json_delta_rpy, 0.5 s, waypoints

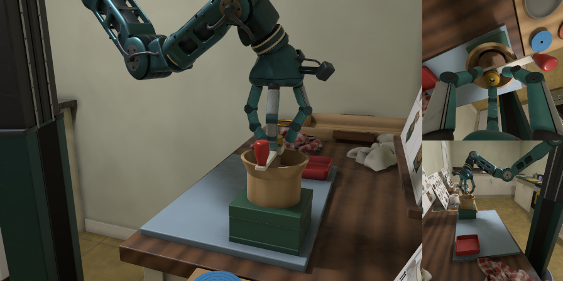R 508 -326 211, 0 0 -100, -96 -27 0, 41, tips 0 -29 153, 25 14 152, -25 14 153. Base. Camera 411 -966 380, -3 96 -27, 100 2 -2

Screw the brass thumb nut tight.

{"arm": {"position": {"x": -0.4, "y": 0.4, "z": 1.3}, "rotation": {"roll": 0.1, "pitch": -0.2, "yaw": 41.3}, "grip": 0.27, "thumb": {"thumb_x": 0.0, "thumb_y": -0.2, "thumb_z": 0.1}, "index": {"index_x": 0.3, "index_y": -0.4, "index_z": 0.0}, "middle": {"middle_x": 0.8, "middle_y": -0.1, "middle_z": -0.1}}}
